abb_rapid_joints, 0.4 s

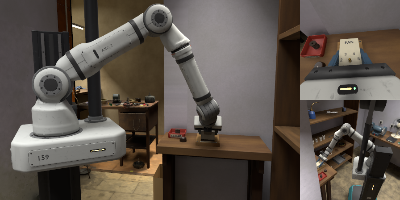R joints -80 53 101 94 47 32, 10 636 43, -65 47 -59, 58 81 1, 57. Torso joints 513. Base. Camera 916 -9 323, -92 37 -12, 37 93 -1
MoveAbsJ [-79.8,53.5,100.6,94.3,46.7,32.4], vmax, fine, tool0;
g_MoveTo 57.5;
Set_torso [513.2];
Set_base [0.0,0.0,0.0];

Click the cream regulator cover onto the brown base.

MoveAbsJ [-79.8,54.8,99.9,94.6,46.4,31.9], vmax, fine, tool0;
g_MoveTo 47.5;
Set_torso [512.3];
